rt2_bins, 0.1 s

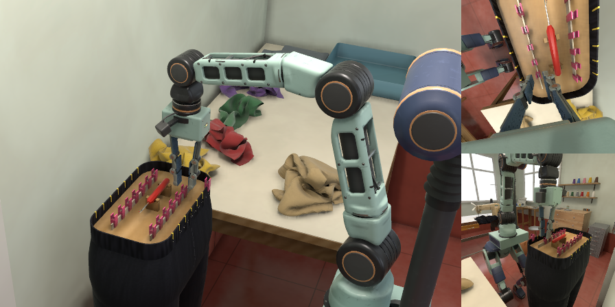R 483 -65 1030, 0 -1 -100, 100 3 0, 24. Base. Camera -48 1117 1868, 29 -81 -51, -93 -37 6

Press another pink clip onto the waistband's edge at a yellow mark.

0 128 128 122 128 128 128 210 128 128 128
